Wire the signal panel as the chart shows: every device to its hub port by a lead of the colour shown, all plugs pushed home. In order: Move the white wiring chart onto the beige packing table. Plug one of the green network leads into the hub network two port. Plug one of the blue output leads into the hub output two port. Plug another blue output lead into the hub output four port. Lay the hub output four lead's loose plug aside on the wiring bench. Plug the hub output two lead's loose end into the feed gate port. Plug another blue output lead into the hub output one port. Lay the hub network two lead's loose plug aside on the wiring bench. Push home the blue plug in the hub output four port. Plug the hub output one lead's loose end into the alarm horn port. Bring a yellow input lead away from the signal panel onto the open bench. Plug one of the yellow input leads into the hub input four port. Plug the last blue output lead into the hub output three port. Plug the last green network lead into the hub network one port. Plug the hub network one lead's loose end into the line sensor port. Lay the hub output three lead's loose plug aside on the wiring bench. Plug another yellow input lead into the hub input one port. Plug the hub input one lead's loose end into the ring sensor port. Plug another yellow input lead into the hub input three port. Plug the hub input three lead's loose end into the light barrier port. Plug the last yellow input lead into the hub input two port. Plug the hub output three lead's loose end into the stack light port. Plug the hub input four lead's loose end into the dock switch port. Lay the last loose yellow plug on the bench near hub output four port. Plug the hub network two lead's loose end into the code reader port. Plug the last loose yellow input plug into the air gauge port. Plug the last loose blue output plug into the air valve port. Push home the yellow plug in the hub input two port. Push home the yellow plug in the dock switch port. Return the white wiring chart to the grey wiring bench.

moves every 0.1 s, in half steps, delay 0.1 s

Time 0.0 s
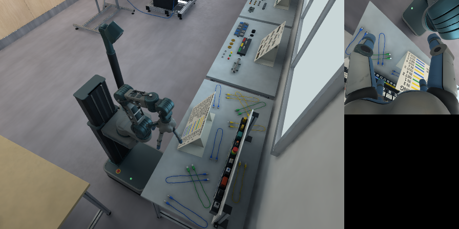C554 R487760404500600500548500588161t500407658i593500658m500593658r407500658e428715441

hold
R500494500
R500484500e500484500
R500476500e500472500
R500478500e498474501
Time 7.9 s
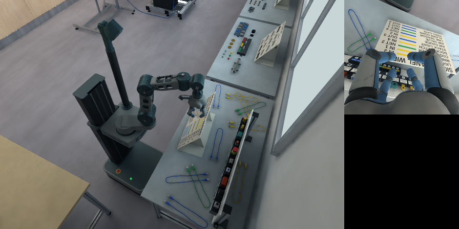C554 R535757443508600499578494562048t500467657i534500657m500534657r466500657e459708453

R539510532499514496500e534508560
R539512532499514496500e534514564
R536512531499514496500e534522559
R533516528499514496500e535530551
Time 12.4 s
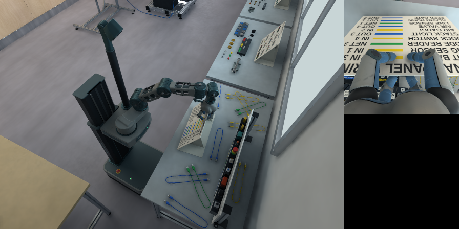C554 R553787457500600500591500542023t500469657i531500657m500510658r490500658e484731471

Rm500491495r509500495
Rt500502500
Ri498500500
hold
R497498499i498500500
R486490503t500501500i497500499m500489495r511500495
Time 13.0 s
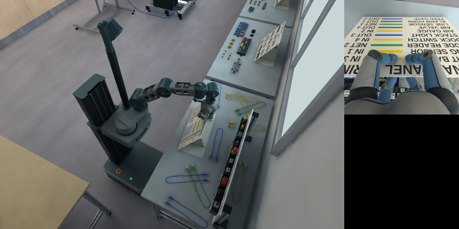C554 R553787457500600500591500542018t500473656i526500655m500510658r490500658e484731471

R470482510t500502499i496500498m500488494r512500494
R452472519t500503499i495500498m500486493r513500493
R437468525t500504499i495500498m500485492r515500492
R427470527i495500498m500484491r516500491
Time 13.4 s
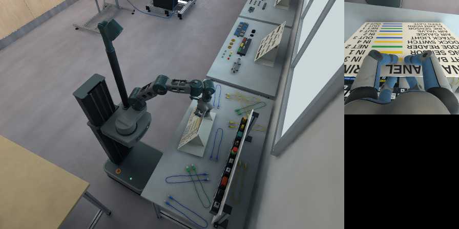C554 R546783459500600500591500542015t500475655i521500654m500509658r490500658e478728473

R423470528t500503499i495500499m500483491r518500491
R423470528t500503499i495500498m500481490r519500490
R429466526t500504499i494500498m500480489r520500489
R447456519t500504498i493500497m500479487r521500487
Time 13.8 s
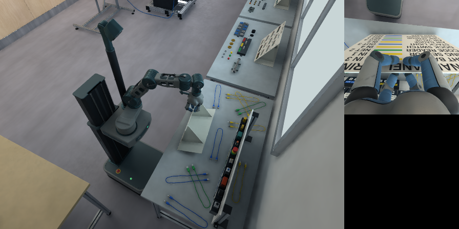C554 R530776466501600500591500542011t500479654i517500653m500509658r491500658e462721479

R475466508t500504499i492500497m500477486r523500486
R496486500t500504498i492500496m500476485r524500485
Rt500504498i492500496m500474484r525500484
Rt500505498i492500496m500473483r527500483
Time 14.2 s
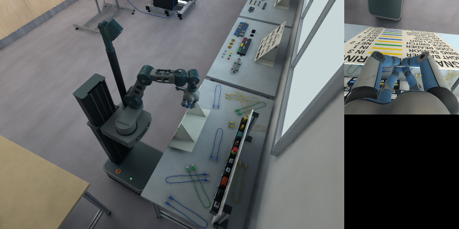C554 R525771467500600500591500542008t500483653i514500652m500509659r491500658e455715482

R500498500i491500495m500471482r528500482
R513498495t500505498i490500495m500470481r530500481
R530498488t500505498i489500494m500469480r531500480
R548502481t500505497i488500493m500468478r532500478
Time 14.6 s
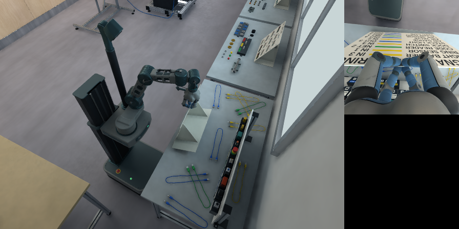C554 R527770467500600500591500542006t500484652i514500652m500509659r491500659e457715481

R558506477t500506497i487500492m500467477r533500477
R559510476i486500492m500466476r534500476
R558510477t500506497i485500491m500465475r535500475
R545514482t500507496i484500490m500464473r536500473
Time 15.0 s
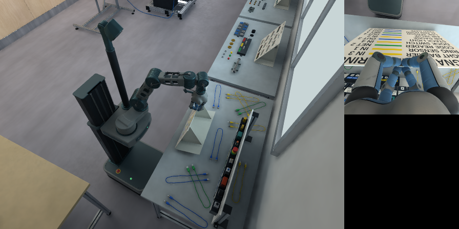C554 R539772462499600500591501542005t500485652i513500652m500509659r491500659e468716476

R530516488t500507496i484500489m500463472r537500472
R515518494t500507496i483500489m500462471r538500471
R506522500t500508496i482500488m500461470r538500470
R499520503t500509495m500460469r539500469
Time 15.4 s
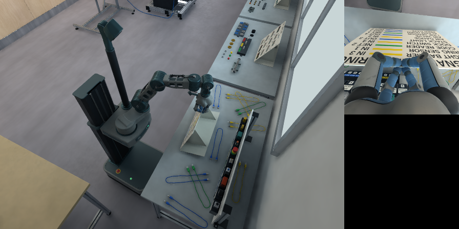C554 R545774460501600499591500542004t500486651i512500651m500509659r491500659e475719473

Ri481500488m500459468r540500468e503514497
Rt500510494i480500487m500458466r541500466e505514491
R498522501t500509495i483500489m500463472r537500472e508512488
R493524503t500504498i493500496m500483490r517500490e506514489
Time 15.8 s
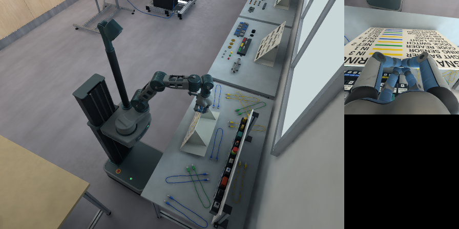C554 R545774460501600499591499542003t500487651i512500650m500509659r491500659e475720473

R489526504t500499500i501500500m500501500r499500500
R478528509t500498501
R472522511
R465512514
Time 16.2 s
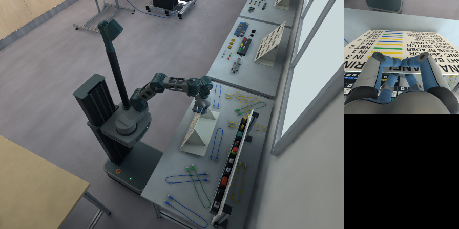C554 R542778461500600500591500542008t500486651i512500650m500512660r488500660e475722472

R460508514
R458508514m500497499
R460508514m500497498r503500498
R465508514m500496498
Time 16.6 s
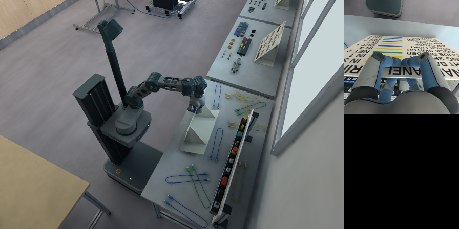C554 R534780464500600500591500542008t500485651i513500650m500512661r488500660e468724476

R470506512r504500498
R481506507m500495498
Rr504500498
Rt500501500
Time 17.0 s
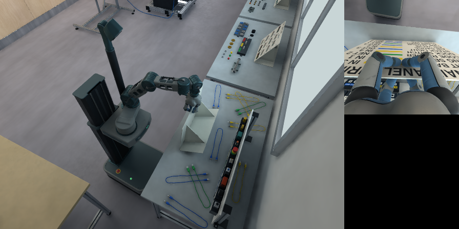C554 R529781466500600500591500542008t500485651i514500651m500512660r488500660e462725477

Rt500490505i510500506m500488494r511500495
Rt500501500i493500498m500472482r527500483
Rt500514492i476500485m500458467r541500468
Rt500523485i466500474m500454457r545500458
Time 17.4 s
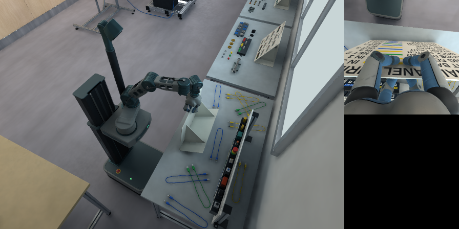C554 R529781466500600500591500542009t500482653i516500653m500509659r491500658e462725477

Rt500518489i469500477m500454458
Rt500515491i472500478
Rt500514492
hold
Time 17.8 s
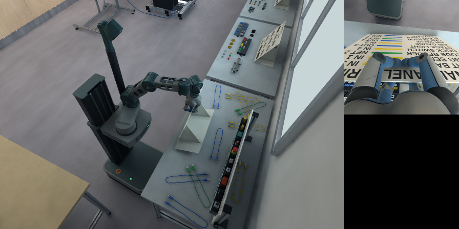C554 R529781466500600500591500542003t500487650i512500651m500509659r492500658e462725477

hold
Rt500513492
hold
R499498498
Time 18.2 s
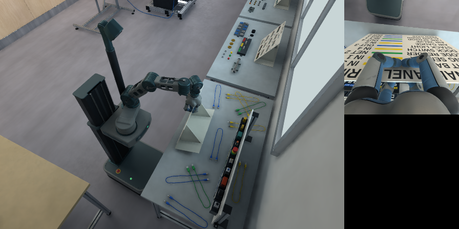C554 R529781466500600500591500542003t500487650i512500651m500509659r491500658e462725477

R499496498
hold
hold
Rt500512493i473500479m500454457r545500457
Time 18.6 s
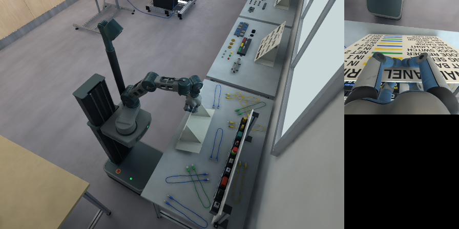C554 R529781466500600500591500542003t500487650i512500651m500509659r491500658e462725477

hold
R500496500
R500488500
R500478500
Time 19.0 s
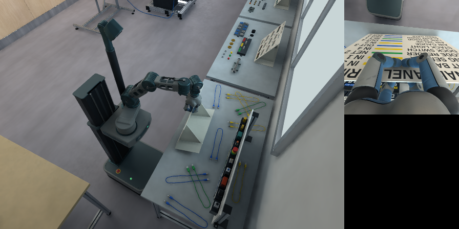C554 R529781466500600500591500542003t500487650i512500651m500509659r492500658e462725477

R499466498t500512494i473500480m500453456r546500456
R500456500
R500450500
R500452500
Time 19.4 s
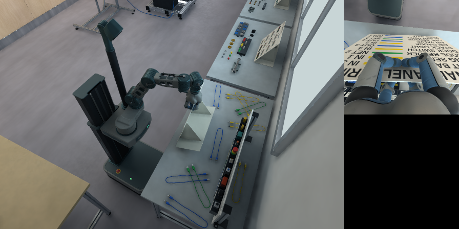C554 R529773466500600499591500542003t500487651i512500651m500509659r491500658e462718478

R499462498
R499470498e487472473
R497482497t500511494i474501480m500453454r546500455e489484477
Re492494486
